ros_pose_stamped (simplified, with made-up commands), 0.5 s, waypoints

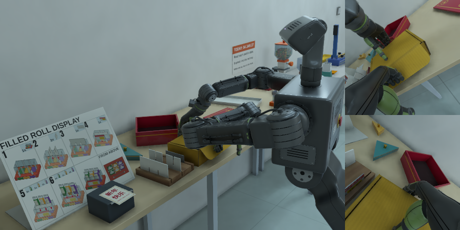R 548 -133 81, -12 11 -99, 99 -10 -14, 96, tips 15 -13 123, 21 106 124, 4 106 125, -12 107 122, -28 103 103. L 354 -125 53, -2 -1 -100, -99 11 2, 71, tips 15 -4 124, 21 -89 126, 4 -90 125, -12 -90 121, -27 -92 108. Base. Camera -207 1211 740, 50 -80 -34, -86 -52 -5
right_pose: {position: {x: 0.5480, y: -0.1331, z: 0.0808}, orientation: {x: -0.741, y: -0.667, z: 0.009, w: 0.083}}
right_gripper: {position: 0.0960}
right_thumb: {thumb_x: 0.0152, thumb_y: -0.0126, thumb_z: 0.1229}
right_index: {index_x: 0.0212, index_y: 0.1059, index_z: 0.1241}
right_middle: {middle_x: 0.0038, middle_y: 0.1064, middle_z: 0.1251}
right_ring: {ring_x: -0.0124, ring_y: 0.1066, ring_z: 0.1216}
right_little: {little_x: -0.0277, little_y: 0.1033, little_z: 0.1028}
left_pose: {position: {x: 0.3543, y: -0.1248, z: 0.0530}, orientation: {x: 0.668, y: -0.744, z: -0.002, w: 0.009}}
left_gripper: {position: 0.0706}
left_thumb: {thumb_x: 0.0152, thumb_y: -0.0040, thumb_z: 0.1244}
left_index: {index_x: 0.0215, index_y: -0.0892, index_z: 0.1256}
left_middle: {middle_x: 0.0043, middle_y: -0.0901, middle_z: 0.1252}
left_ring: {ring_x: -0.0123, ring_y: -0.0898, ring_z: 0.1214}
left_little: {little_x: -0.0275, little_y: -0.0917, little_z: 0.1083}
base: {forward: 0.0000, left: 0.0000, turn_left: 0.000}

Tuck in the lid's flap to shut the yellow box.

right_pose: {position: {x: 0.5475, y: -0.1326, z: 0.0790}, orientation: {x: -0.740, y: -0.667, z: 0.012, w: 0.086}}
right_thumb: {thumb_x: 0.0143, thumb_y: -0.0114, thumb_z: 0.1233}
right_index: {index_x: 0.0212, index_y: 0.1037, index_z: 0.1248}
right_middle: {middle_x: 0.0039, middle_y: 0.1066, middle_z: 0.1255}
right_little: {little_x: -0.0281, little_y: 0.1039, little_z: 0.1021}
left_pose: {position: {x: 0.3153, y: -0.1206, z: 0.0934}, orientation: {x: 0.670, y: -0.742, z: -0.004, w: 0.012}}
left_gripper: {position: 0.0709}
left_thumb: {thumb_x: 0.0152, thumb_y: -0.0039, thumb_z: 0.1244}
left_index: {index_x: 0.0207, index_y: -0.0890, index_z: 0.1255}
left_middle: {middle_x: 0.0041, middle_y: -0.0899, middle_z: 0.1253}
left_ring: {ring_x: -0.0123, ring_y: -0.0900, ring_z: 0.1214}
left_little: {little_x: -0.0276, little_y: -0.0925, little_z: 0.1084}
